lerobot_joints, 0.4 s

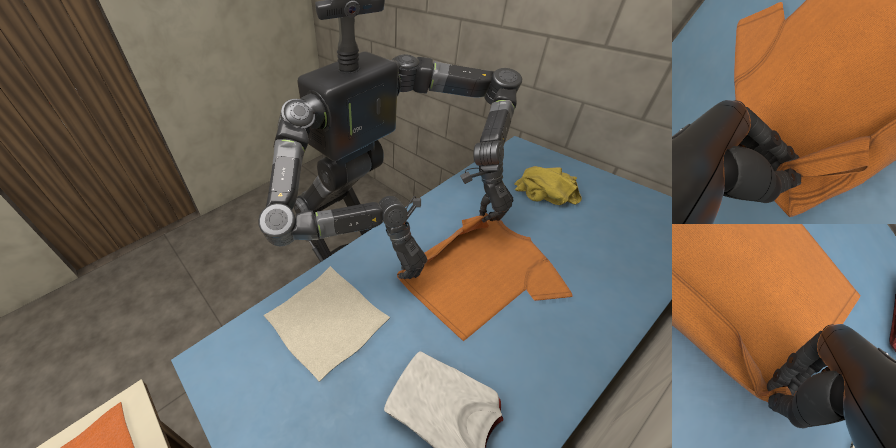R joints 55 44 -72 110 45 -77 56, 426 -157 836, -26 -3 -97, 96 14 -26, 0, tips 14 37 125, 23 49 125, 3 52 126, -13 47 122, -27 49 109. L joints 81 42 -98 105 58 -69 66, 462 161 869, -27 4 -96, -96 5 27, 0, tips 15 -36 126, 23 -50 126, 3 -49 126, -13 -47 121, -28 -49 109. Torso joints 323. Base. Camera 901 -694 1712, -61 39 -69, 61 79 -9
{"right_j1.pos": 54.7, "right_j2.pos": 44.2, "right_j3.pos": -72.3, "right_j4.pos": 110.1, "right_j5.pos": 45.2, "right_j6.pos": -77.4, "right_j7.pos": 55.7, "right_grip.pos": 0, "right_thumb_x.pos": 14.1, "right_thumb_y.pos": 36.6, "right_thumb_z.pos": 125.0, "right_index_x.pos": 22.8, "right_index_y.pos": 49.1, "right_index_z.pos": 125.2, "right_middle_x.pos": 3.5, "right_middle_y.pos": 51.5, "right_middle_z.pos": 125.6, "right_ring_x.pos": -13.0, "right_ring_y.pos": 47.4, "right_ring_z.pos": 121.9, "right_little_x.pos": -27.2, "right_little_y.pos": 49.2, "right_little_z.pos": 109.1, "left_j1.pos": 81.0, "left_j2.pos": 42.3, "left_j3.pos": -98.0, "left_j4.pos": 104.5, "left_j5.pos": 58.3, "left_j6.pos": -69.3, "left_j7.pos": 66.1, "left_grip.pos": 0, "left_thumb_x.pos": 15.3, "left_thumb_y.pos": -35.6, "left_thumb_z.pos": 125.7, "left_index_x.pos": 22.5, "left_index_y.pos": -50.2, "left_index_z.pos": 125.7, "left_middle_x.pos": 3.3, "left_middle_y.pos": -49.1, "left_middle_z.pos": 126.4, "left_ring_x.pos": -12.6, "left_ring_y.pos": -46.8, "left_ring_z.pos": 121.2, "left_little_x.pos": -28.0, "left_little_y.pos": -49.1, "left_little_z.pos": 109.4, "t1.pos": 322.5, "forward.pos": 0.0, "left.pos": 0.0, "turn_left.pos": 0.0}

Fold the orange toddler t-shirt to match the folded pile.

{"right_j1.pos": 59.5, "right_j2.pos": 37.4, "right_j3.pos": -71.7, "right_j4.pos": 95.5, "right_j5.pos": 58.8, "right_j6.pos": -84.4, "right_j7.pos": 46.3, "right_grip.pos": 0, "right_thumb_x.pos": 17.1, "right_thumb_y.pos": 57.1, "right_thumb_z.pos": 117.5, "right_index_x.pos": 20.3, "right_index_y.pos": 37.9, "right_index_z.pos": 120.2, "right_middle_x.pos": 4.0, "right_middle_y.pos": 45.8, "right_middle_z.pos": 122.6, "right_ring_x.pos": -13.0, "right_ring_y.pos": 47.4, "right_ring_z.pos": 121.9, "right_little_x.pos": -27.1, "right_little_y.pos": 49.1, "right_little_z.pos": 109.1, "left_j1.pos": 79.9, "left_j2.pos": 33.4, "left_j3.pos": -96.5, "left_j4.pos": 83.0, "left_j5.pos": 75.3, "left_j6.pos": -70.7, "left_j7.pos": 45.1, "left_grip.pos": 0, "left_thumb_x.pos": 16.8, "left_thumb_y.pos": -55.5, "left_thumb_z.pos": 118.8, "left_index_x.pos": 20.4, "left_index_y.pos": -40.0, "left_index_z.pos": 121.9, "left_middle_x.pos": 4.3, "left_middle_y.pos": -42.4, "left_middle_z.pos": 122.9, "left_ring_x.pos": -12.6, "left_ring_y.pos": -46.6, "left_ring_z.pos": 121.1, "left_little_x.pos": -28.0, "left_little_y.pos": -49.1, "left_little_z.pos": 109.4, "t1.pos": 322.4, "forward.pos": -0.1, "left.pos": -0.1, "turn_left.pos": 0.0}
